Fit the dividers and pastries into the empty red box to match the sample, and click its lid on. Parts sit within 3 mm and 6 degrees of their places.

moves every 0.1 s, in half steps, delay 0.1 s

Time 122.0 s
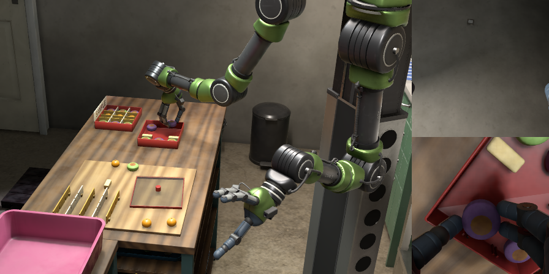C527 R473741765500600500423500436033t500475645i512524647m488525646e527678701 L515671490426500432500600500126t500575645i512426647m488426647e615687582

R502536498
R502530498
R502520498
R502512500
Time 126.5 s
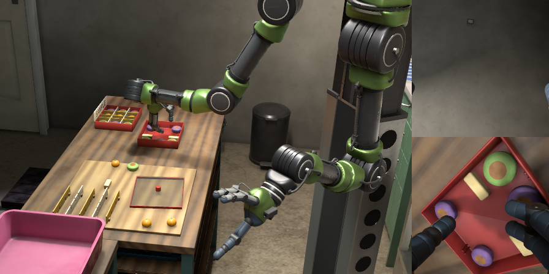C527 R466734744523593528440537429049t500467645i512532647m488532647e524680687 L515671490427500432500600500126t500575645i512426647m488426647e615687582

R456498379476464513500
R454496379476464513500
R455498377477464511500
R453498376477464511500
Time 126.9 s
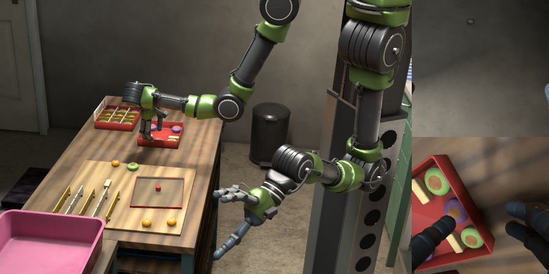C527 R458734723511597520455523414049t500467645i512532647m488532647e529683680 L516671490427500432500600500126t500575645i512426647m488426647e615687582

R454502379477466509500
R456506381478470507500
R458514390480474506500
R463522403485480505500
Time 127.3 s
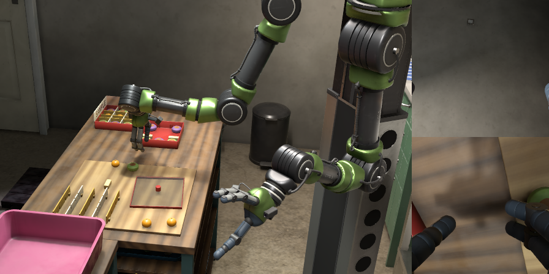C527 R449735701502600509473509404049t500467645i512532647m488532647e529683675 L516671490427500432500600500126t500575645i512426647m488426647e615687582

R473530428487484503500
R482534453491490502500
R491526475
R498514491
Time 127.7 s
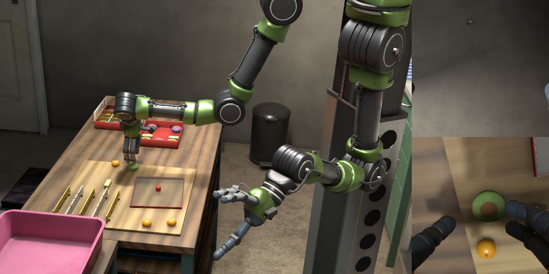C527 R443739687500600501483501401049t500467645i512532647m488532647e526682672 L515671490426500432500600500126t500575645i512426647m488426647e615687582

hold
hold
hold
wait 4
R502502500
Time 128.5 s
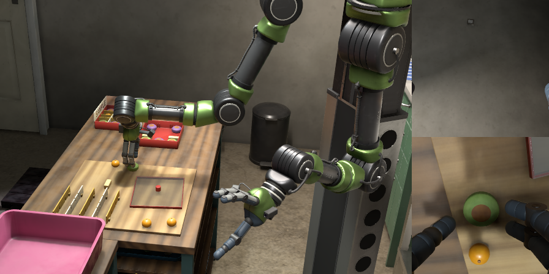C527 R442741686500600500483500401049t500467645i512532647m488532647e526682672 L516671490426500432500600500126t500575645i512426647m488426647e615687582

R502506500
R502510500
R502512500
R502512500500498500500
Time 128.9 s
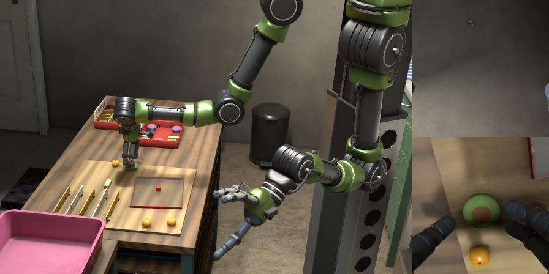C527 R442743686500600500483500401049t500467645i512532647m488532647e526682672 L516671490426500432500600500126t500575645i512426647m488426647e615687582

R502512500
R502512498
R502512498
R502514500
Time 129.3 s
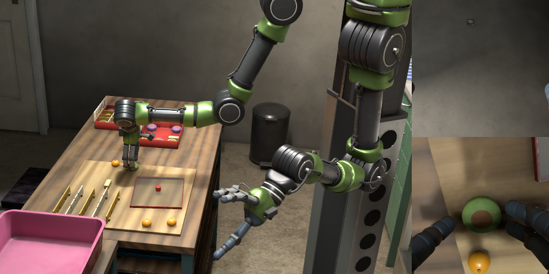C527 R443745686500600500484500401049t500467645i512532647m488532647e526682672 L516671490426500432500600500126t500575645i512426647m488426647e615687582

R502512500
R502508500
hold
hold
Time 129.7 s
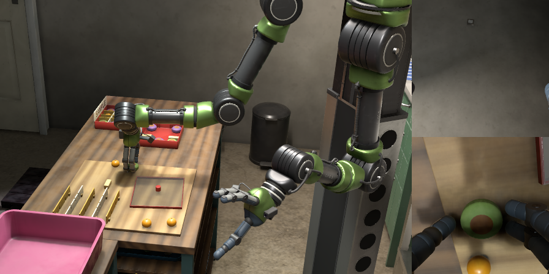C527 R443747686500600500484500401049t500467645i512532647m488532647e526682672 L516671490426500432500600500126t500575645i512426647m488426647e615687582

hold
Rt500505500i500495500m500495500
hold
Ri500495500m500495500
Rt500504500i500495500m500495500
Rt500504500i500495500m500495500
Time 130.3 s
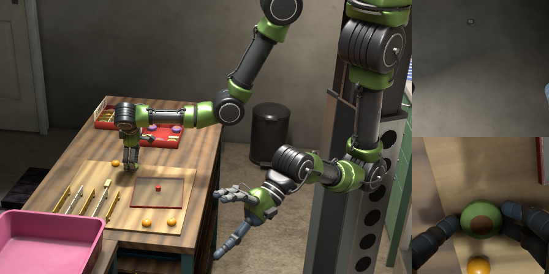C527 R443747686500600500484500401041t500470645i512529647m488529647e526682672 L516671490426500432500600500126t500575645i512426647m488426647e615687582

Rt500504500i500495500m500495500
Rt500501500i500499500m500499500
Rt500503499i500498499m500498499
R502486500
R502464502t500504499i500496499m500497499
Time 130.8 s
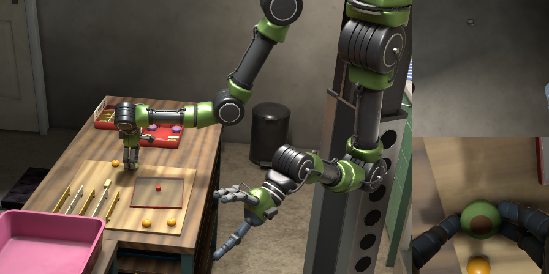C527 R443747686500600500484500401035t500473645i512525647m488525647e526682672 L516671490426500432500600500126t500575645i512426647m488426647e615687582

R507446522
R516440555
R527450588500498500500
R532464612
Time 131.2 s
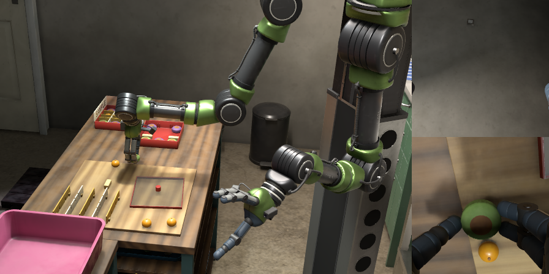C527 R444739691500600500484500401034t500473645i512524647m488525646e527682673 L515671490426500432500600500126t500575645i512426647m488426647e616687582

R535480625500496500500
R536492629
R536496629500496500500
R536498629
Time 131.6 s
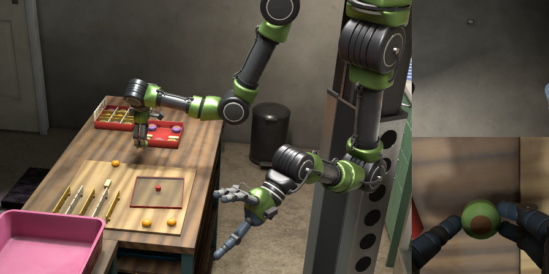C527 R450736712500600499486499401034t500474645i512524647m488525646e532684678 L516671490426499432500600500126t500575645i512426647m488426647e616687582

R536498629502496500500
R536498629
R536498629502496500500
R536498629
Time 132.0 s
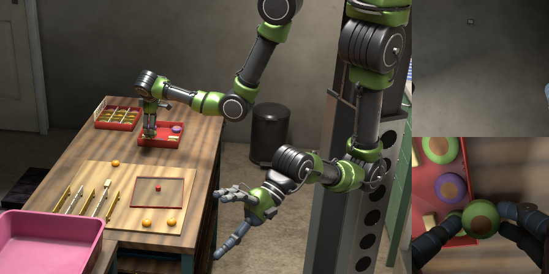C527 R456736735500600499488499401033t500474645i512524647m488524646e534684684 L516671490426500432500600500126t500575645i512426647m488426647e615687582

R535502623
R533504614502498500500
R527508595
R522512575
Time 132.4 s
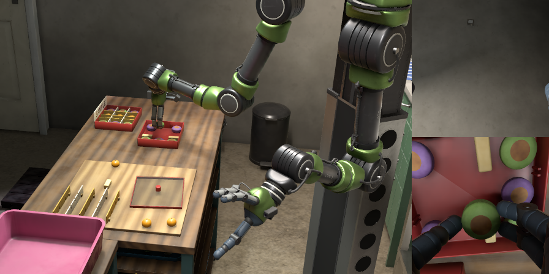C527 R462737755500600499490499401033t500474645i512524647m488524646e533682691 L515671490426499432500600500126t500575645i512426647m488426647e615687582

R515512549
R511508525
R504502509
hold
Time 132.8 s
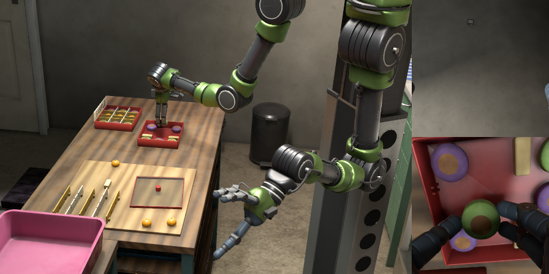C527 R464739764500600499490499400033t500474645i512524647m488524646e532681695 L515671491426500432500600500126t500575645i512426647m488426647e615687582

hold
hold
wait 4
R503508497
R503520497
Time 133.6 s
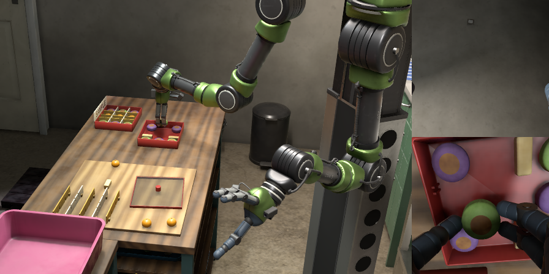C527 R464739764500600500490500401033t500474645i512524647m488524646e532681695 L515671490426500432500600500126t500575645i512426647m488426647e615687582

R503532497
R502536498
R502534500
R502528500
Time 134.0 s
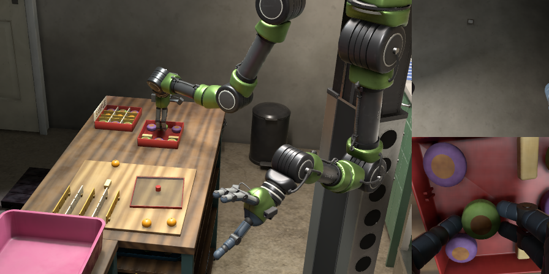C527 R464744763500600500490500401033t500474645i512524647m488524646e532681695 L515671490426500432500600500126t500575645i512426647m488426647e615687582

R502520500
R502514498
hold
hold
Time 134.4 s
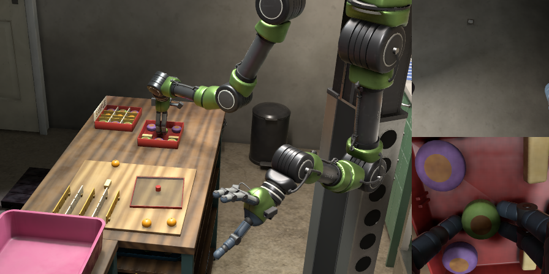C527 R464748764500600500490500401033t500474645i512524647m488524646e531681695 L515671490426500432500600500126t500575645i512426647m488426647e615687582

hold
Ri500498500
Rt500501500i500499500m500499500
Rt500499500i500501500m500501500
Rt500498500i500502500m500502500
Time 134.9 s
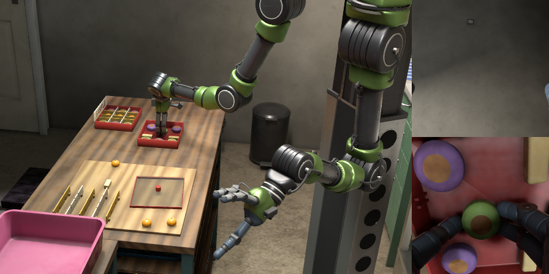C527 R464748763500600500490500401034t500474645i512524647m488524646e531681695 L515671490426500432500600500126t500575645i512426647m488426647e615687582

Rt500496500i500504500m500504500
hold
Rt500498500i500503500m500503500
hold
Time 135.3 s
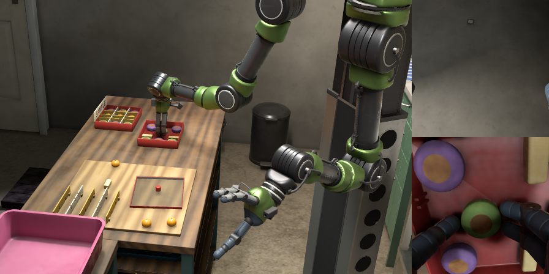C527 R464748763500600500490500401041t500470645i512528647m488528646e531681695 L515671490426500432500600500126t500575645i512426647m488426647e615687582

R502498498502500498500
R503494497515500499500
R501490494527500498500
R502488492538500496500
R501486494542500495500
